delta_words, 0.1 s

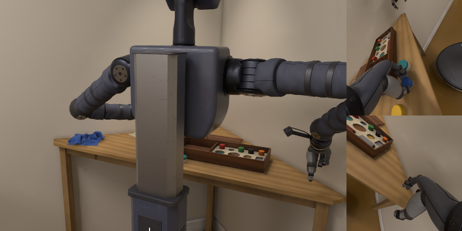R 506 458 1021, 0 100 0, 44 0 90, 71, tips 15 4 124, 24 90 125, 6 90 125, -10 41 66, -21 39 60. L -13 520 1354, 0 100 0, -98 0 20, 20, tips 15 -28 124, 24 -63 126, 6 -63 125, -10 -41 58, -21 -40 53. Base. Camera 550, 0 24 97, 100 -1 0

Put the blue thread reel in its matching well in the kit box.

R close 1t500500500i500500500r500500500l500500500 L up 3 close 15t501488497i499508498m500504498r500499499l500499498 B500500500
